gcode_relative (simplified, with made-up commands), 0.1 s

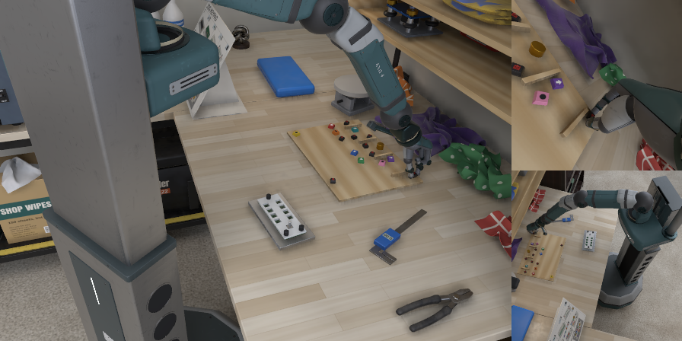R 638 -349 24, -5 -13 -99, 93 -36 0, 2, tips 15 35 125, 15 61 126, 6 43 74. Base. Camera -430 -616 761, 64 49 -59, 62 -79 2

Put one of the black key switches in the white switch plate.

G91 G1 X0.0 Y0.0 Z0.0 A0.4 B-0.3 C-0.8 S0.0
M100 (thumb) 0.0 1.1 0.3
M100 (index) 0.0 -1.0 0.0
